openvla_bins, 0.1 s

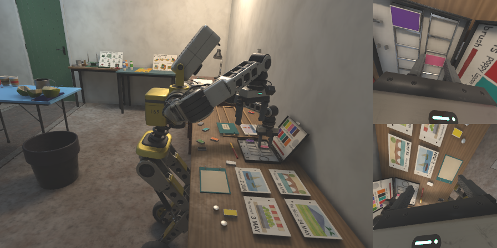R 243 -18 828, -4 92 38, -88 15 -46, 110. L 448 124 1258, -3 92 38, 100 5 -4, 46. Base. Camera 596, 4 -92 -38

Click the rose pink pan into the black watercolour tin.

128 128 128 128 128 128 255 128 128 128 128 128 128 83 128 128 128
